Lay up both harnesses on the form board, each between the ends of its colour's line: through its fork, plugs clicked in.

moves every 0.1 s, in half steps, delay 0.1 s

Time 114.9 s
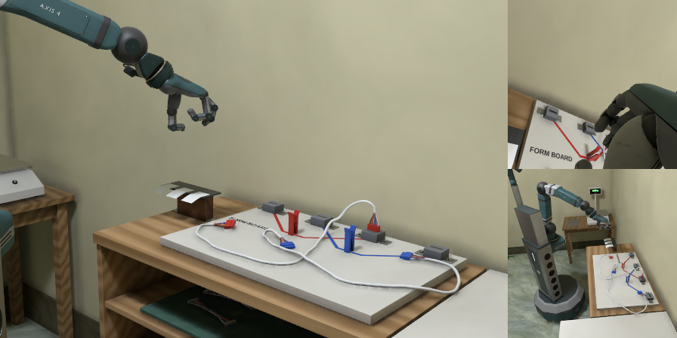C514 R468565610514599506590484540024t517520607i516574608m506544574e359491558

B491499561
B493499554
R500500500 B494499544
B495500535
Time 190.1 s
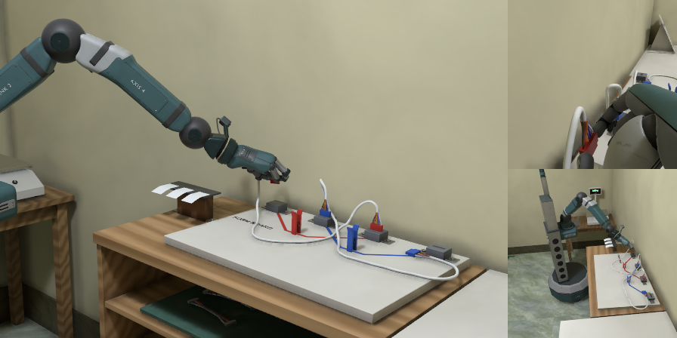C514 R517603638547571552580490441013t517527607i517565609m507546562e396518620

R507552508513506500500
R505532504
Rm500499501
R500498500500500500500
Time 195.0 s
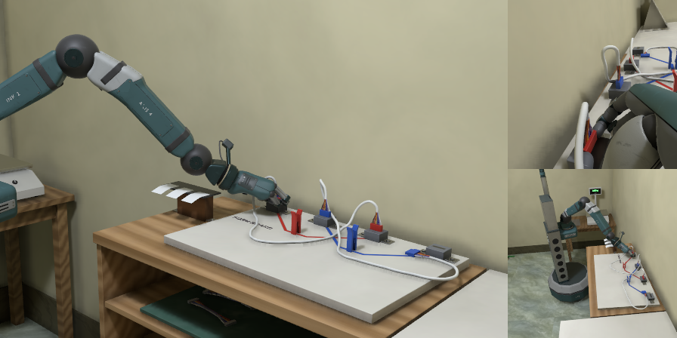C514 R519616640551565557576497436013t518527607i517565609m507545562e403527621

hold
hold
R501496498
hold
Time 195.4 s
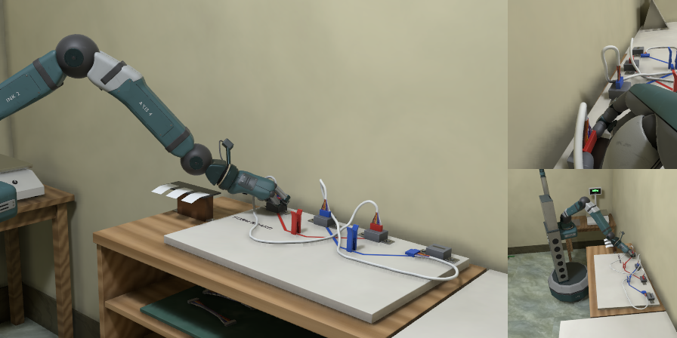C514 R519616640551565557576497436013t518527608i517565609m507545562e403527621

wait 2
Rt501520491i504482489m500499503
Rt500506497i501497496m500498507
Rt499494499i499508498m500500508
Rt498492499i498510499m500501507
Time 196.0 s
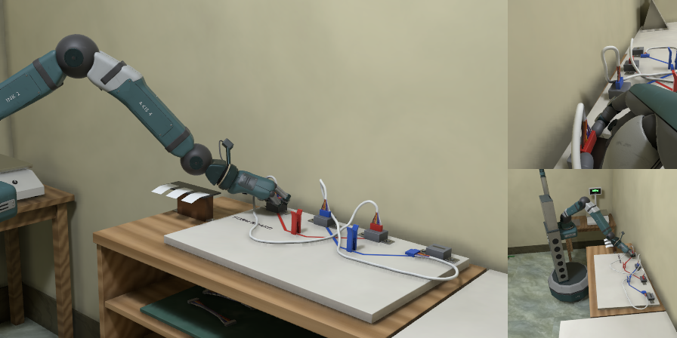C514 R519616640551565557576497436012t518527608i519565609m507544566e403527621

Rt499491500i498510500m500500506
Rt499496500i499504500
Rt500499500
R496498498i500499500
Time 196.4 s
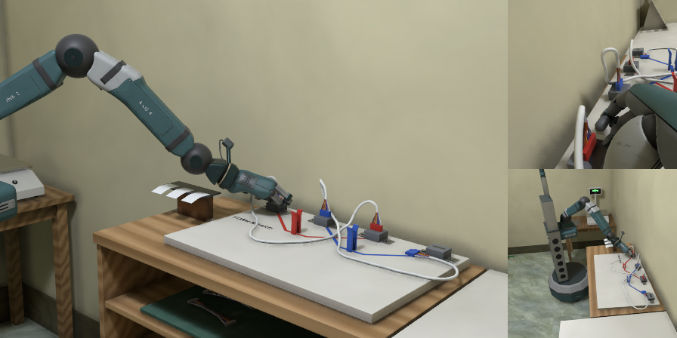C514 R519615639551564557576497435026t516518607i516575607m507543574e403527621

R486482489500502500500
R472460475
R457442470494500499500
R445430471487496500500t500501500
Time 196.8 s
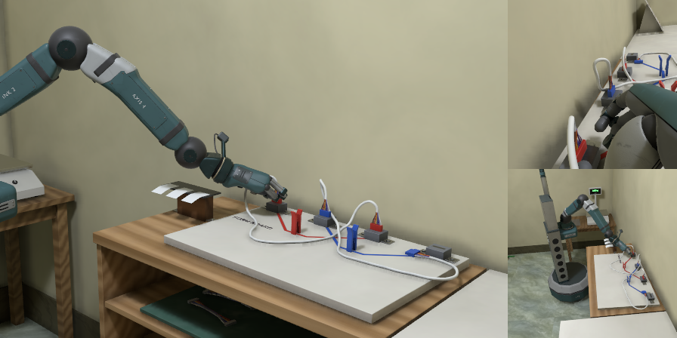C514 R516611637552564556576497435025t516519607i516574607m507543574e400522620

R439420475482494500500
R435416482479490501500
R432424498477486502500
R430436517474482503500
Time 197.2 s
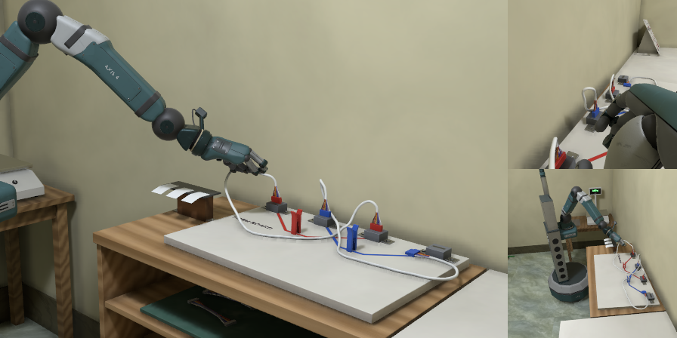C514 R501593631549572549579487440024t516520607i516574607m507543574e385508618

R428448543472474507500
R427456563470468508500
R426462575470466508500
R425466581470462508500
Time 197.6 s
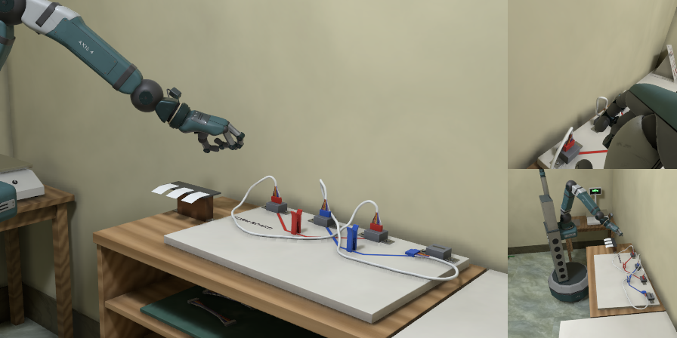C514 R485582640537583541589479460024t516520607i516574607m507543574e368498619

R424466583470460508500
R423466585469458505500
R423466585470458503500
R423466585471456504500
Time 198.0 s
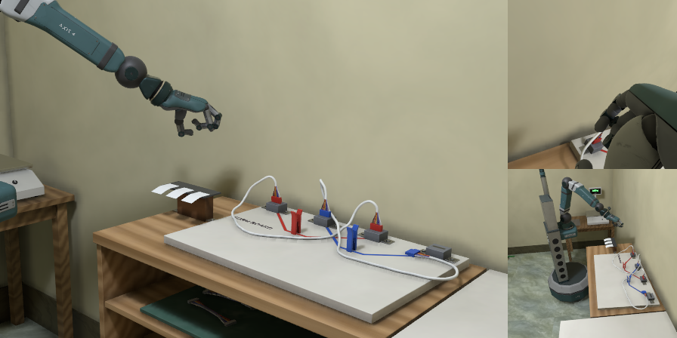C514 R468575656524593529597477493024t516520607i516574607m507543574e354493620

R423466585471454504500
R421466586470452501500
R421468586471452499500
R425470581473454500500
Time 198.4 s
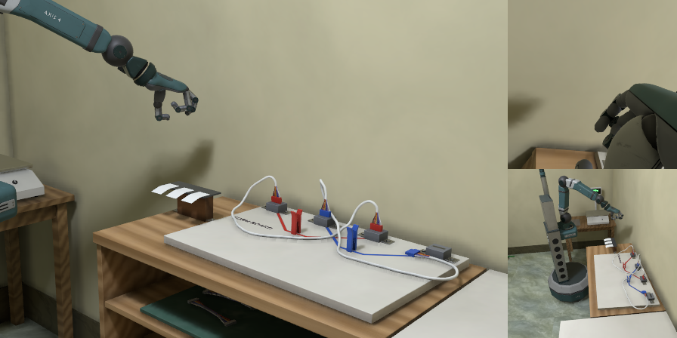C514 R452568671516598514594481530024t516520607i516574607m507543574e343491620

R451480554484470501500
R481494526
hold
hold
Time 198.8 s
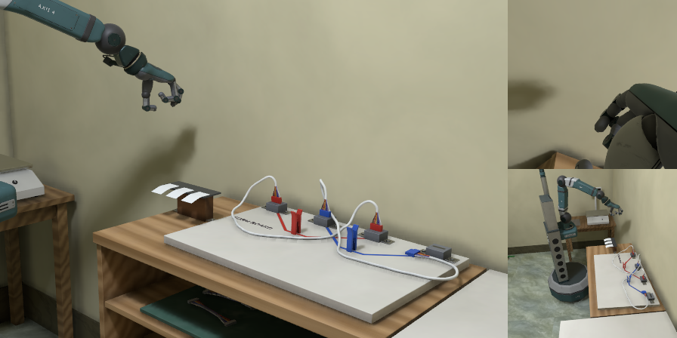C514 R444565679514599507587484547024t516520607i516574607m507543574e339491619

hold
hold
R501498503
hold
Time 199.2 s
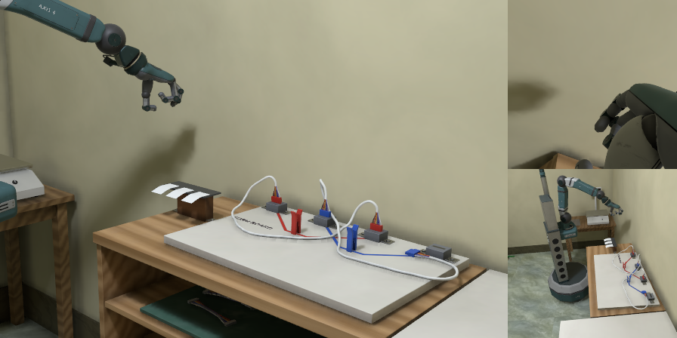C514 R443565680514599507587485547024t516520607i516574607m507543574e339491619

R499500502
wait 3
B500500501
B499500508
B497500518
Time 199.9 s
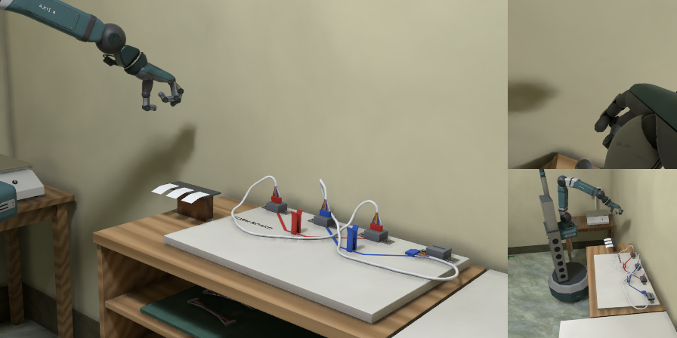C514 R443565681513599508587485547024t516520607i516574607m507543574e339491619

B496500528
R499500502 B494500537
R498500504500498500500 B493500545
B492500553
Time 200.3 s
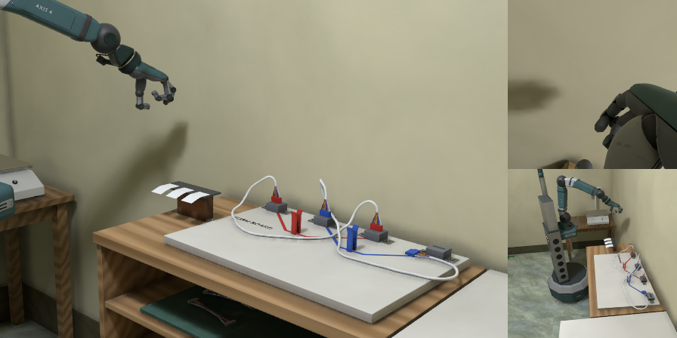C514 R436565688513599509583485554024t516520607i516574607m507543574e337491618

B491499560
B490499567
B489499571
R500500500 B488499575
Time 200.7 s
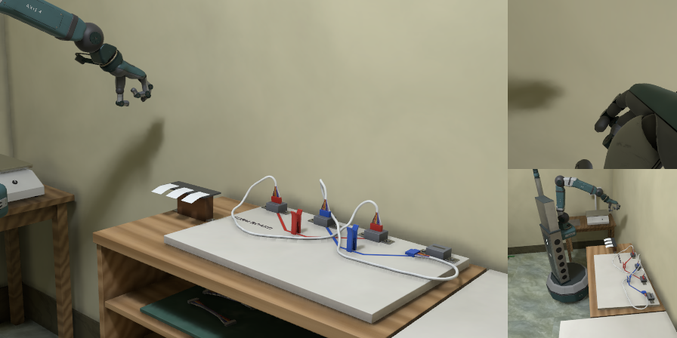C514 R418565702511599511572485568024t516520607i516574607m507543574e333491616

B488499578
B488499581
B488499582
B487499582
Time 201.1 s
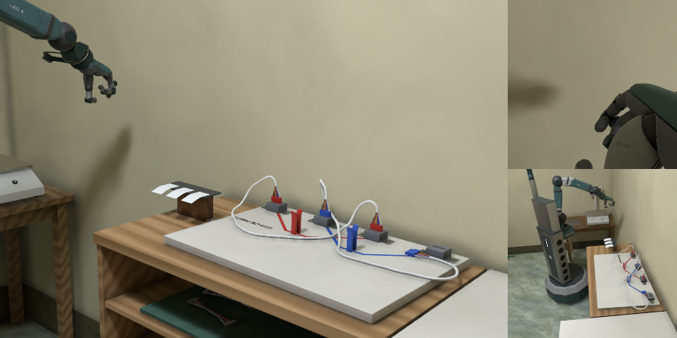C514 R391565716508599513554485583024t516520607i516574607m507543574e328491612

B487499580
B488499578
B489499575
B489499570
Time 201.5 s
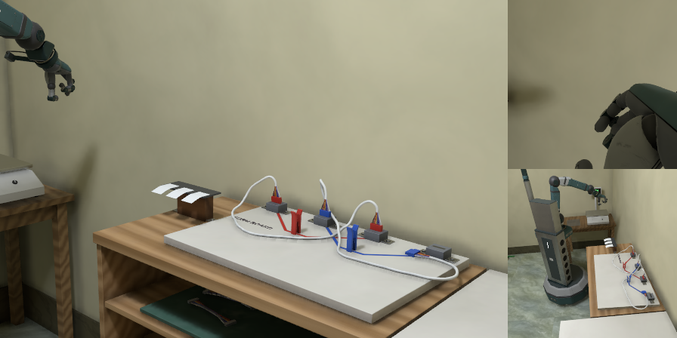C514 R360565722505599515533485593024t516520607i516574607m507543574e324491607

B490499564
B491499558
B492499551
B493499543
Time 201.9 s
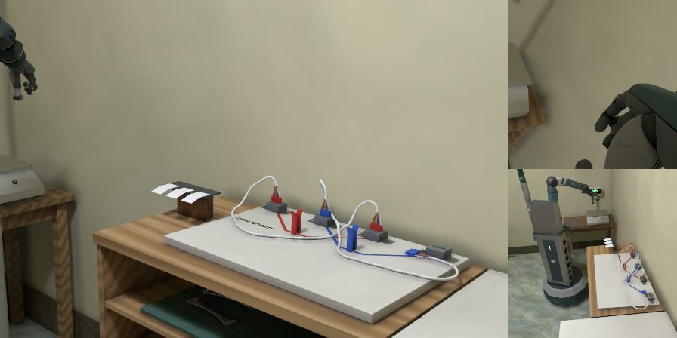C514 R335565722502599515514485598024t516520607i516574607m507543574e322491602

B495499535
R500500500500500500500 B497500526
R502500501 B498500517
B498500507
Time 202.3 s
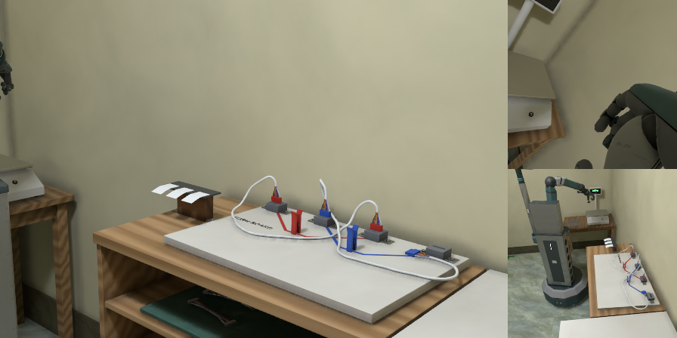C514 R321565720500599515503485599024t516520607i516574607m507543574e321491599

B495500500
B486500494
B475500489
B464500484
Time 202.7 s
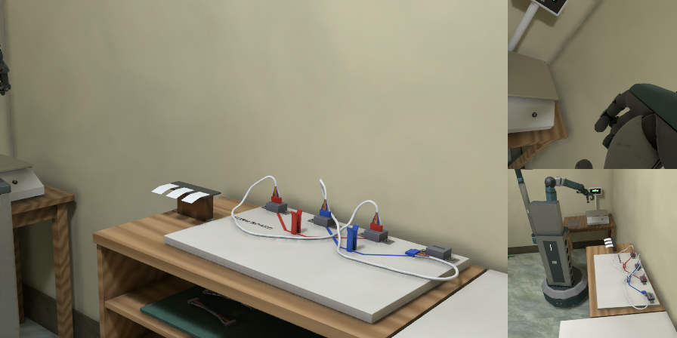C514 R320565719500599515502485599024t516520607i516574607m507543574e323491597

B454501480
B446501477
R504498497 B441501476
B437501475
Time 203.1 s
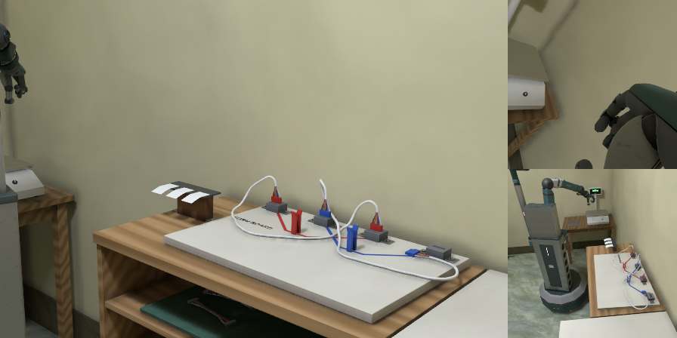C514 R339565703501599515507485599024t516520607i516574607m507543574e334491582

B434502474
R500500500 B432502473
B434502475
B437501477
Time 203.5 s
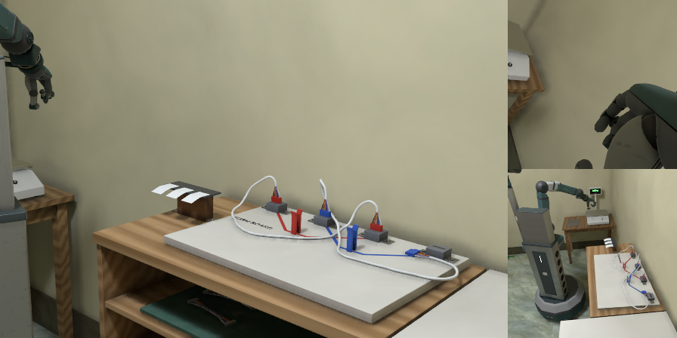C514 R365565678502599515515485598024t516520607i516574607m507543574e350491558

B443501479
B450501480
B459501483
B468501488
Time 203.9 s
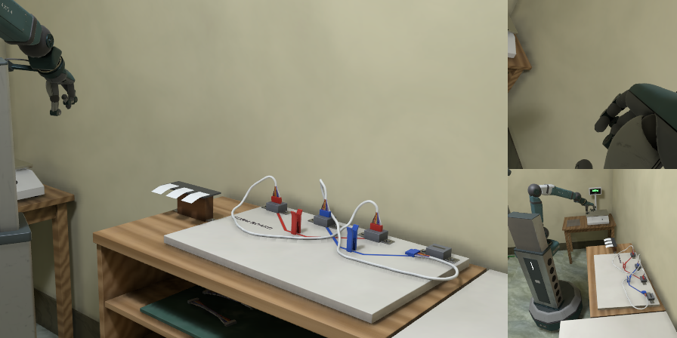C514 R386565655503599515521484596024t516520607i516574607m507543574e363491537

B478500493
B489500497
B498500497
R499502502 B503500490
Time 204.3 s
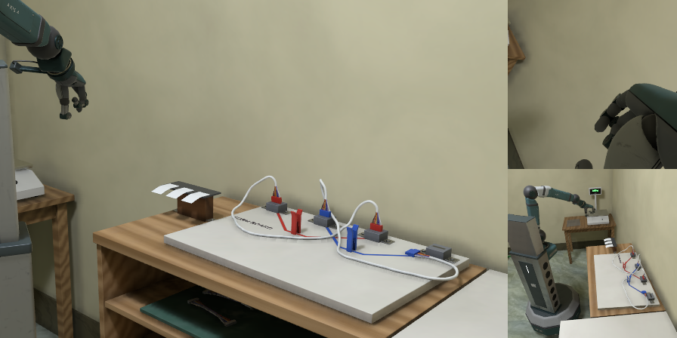C514 R394565645504599515524484596024t516520607i516574607m507543574e368491527

B504500481
B504500471
B506500462
R502500501 B507500453
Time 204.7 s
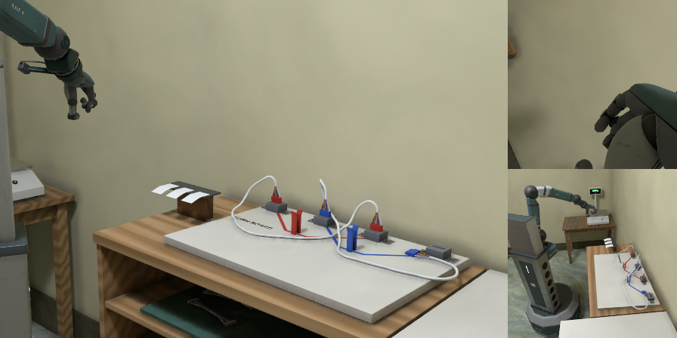C514 R400565645505599515529484594024t516520607i516574607m507543574e368491529

R502500501 B509500445
B510500438
B511500432
R502500501 B511499427
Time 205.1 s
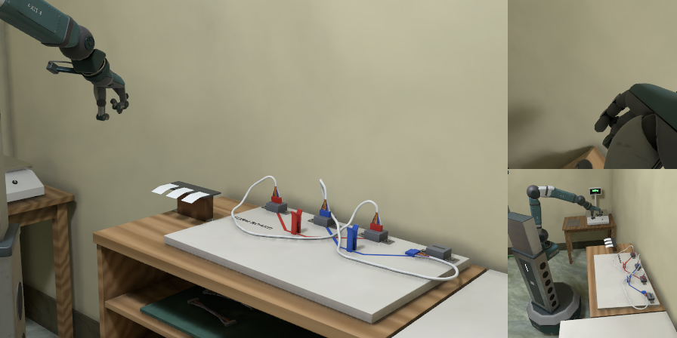C514 R418565643507599514541484590024t516520607i516574607m507543574e371491533

B512499422
B512499421
B512499419
B512499418
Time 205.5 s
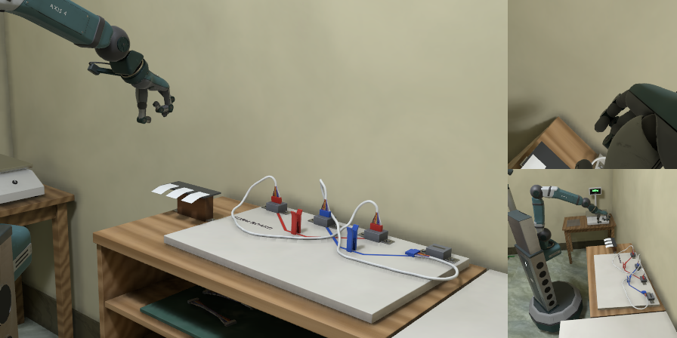C514 R449565633510599512563485576024t516520607i516574607m507543574e375491537

R501500498 B513499418
B513499421
B512499424
B511499428
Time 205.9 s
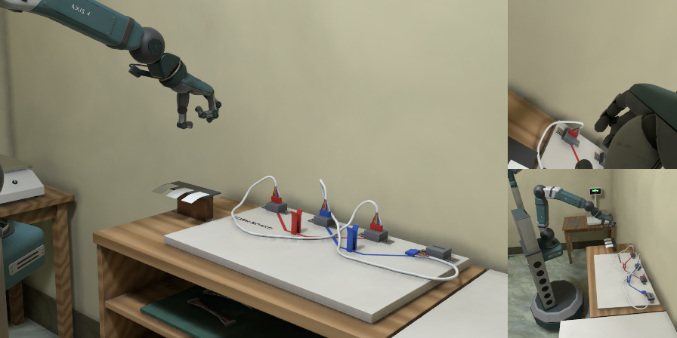C514 R472565618512599509577485561024t516520607i516574607m507543574e381491541

B510499433
R500500500 B510499439
B509499446
R500500500 B507500454
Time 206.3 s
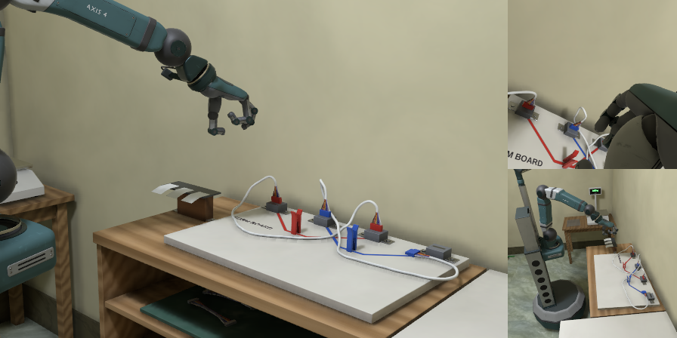C514 R492565599514599507589485543024t516520607i516574607m507543574e386491543

B505500463
B504500471
R500500500 B503500480
B502500490
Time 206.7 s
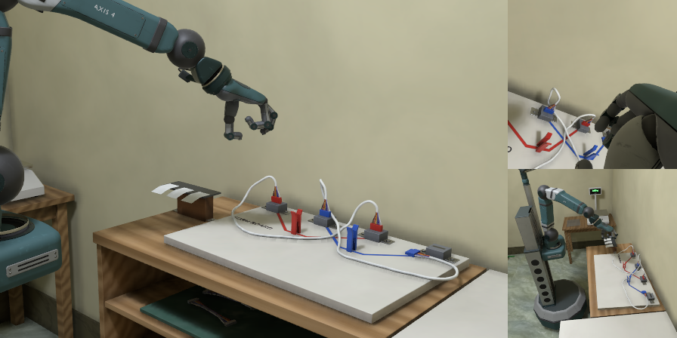C514 R502565585515599505594485532024t516520607i516574607m507543574e389491543

R499500502
hold
R500500500
hold
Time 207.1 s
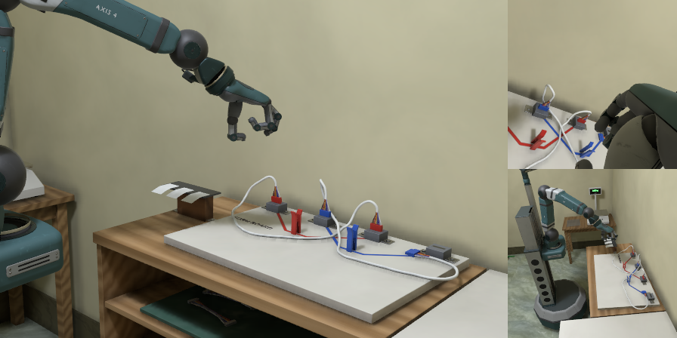C514 R504565583515599505594485529024t516520607i516574607m507543574e390491543

hold
R513522537495488502500t500501500
R526546575489478504500t500504499i501495499m500500499
R535560593489474504500t500502500i500497500m499500500
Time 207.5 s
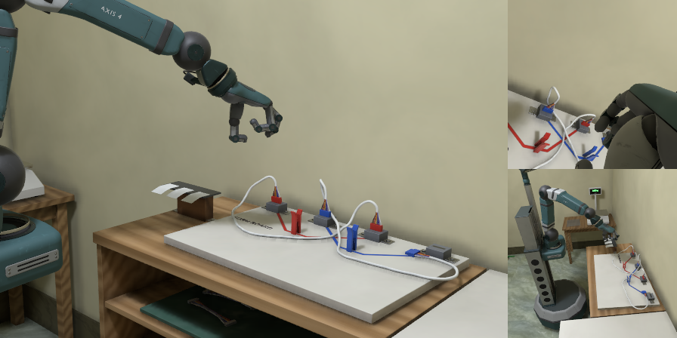C514 R505568588514599503593486535023t516520607i516574607m507543574e392491544

R531556593490474502500t501507498i501492498m500500499
R528554594490474502500t500499500i500500501m500500501
R530554594489476504500t500499500
R531556593490476502500
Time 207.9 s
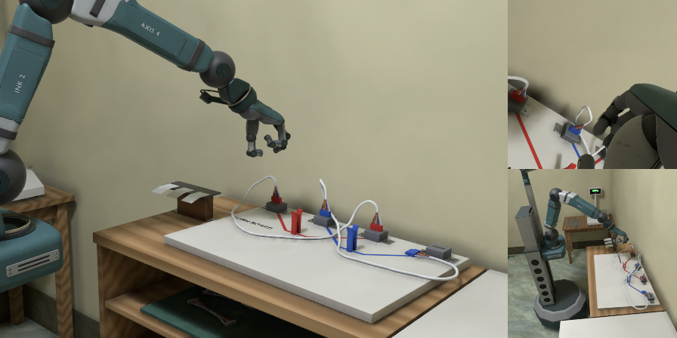C514 R512579604512599497586491551016t517525606i517568606m506543574e409495553

R529556592490476502500
R526556588491478500500m500500499
R523556580493482501500
R518556564496486500500
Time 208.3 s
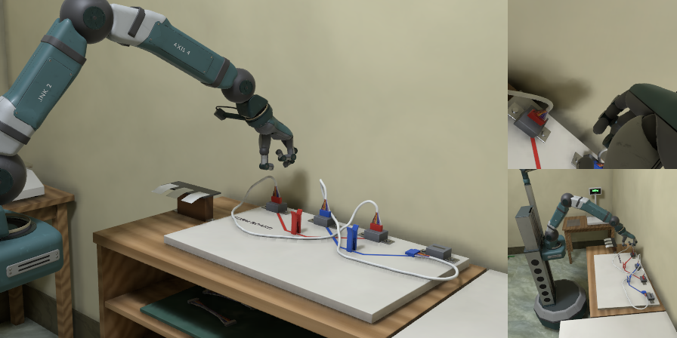C514 R519592625510599490575499566020t516523606i517571608m506543574e423504565

R511556550498490499500
R507554537
R504552529500496500500
R501534516
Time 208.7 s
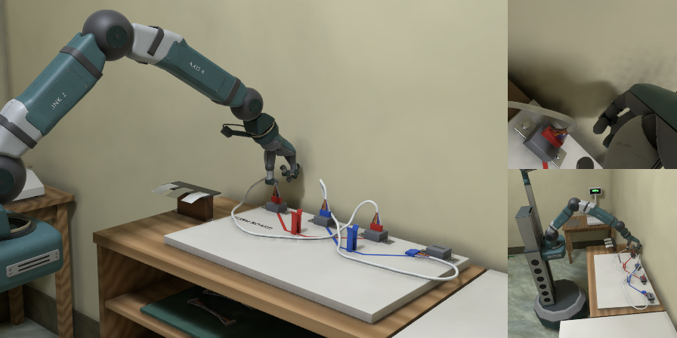C514 R522604634511599489571500571020t516523606i517571608m506543574e431513573

R499512506
hold
hold
hold
hold
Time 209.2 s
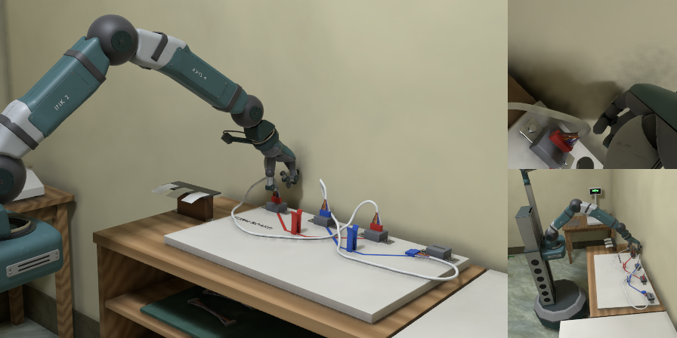C514 R522607636511599489570500571020t516523606i517571608m506543574e433515575

R499500497
hold
R501498498
hold
hold
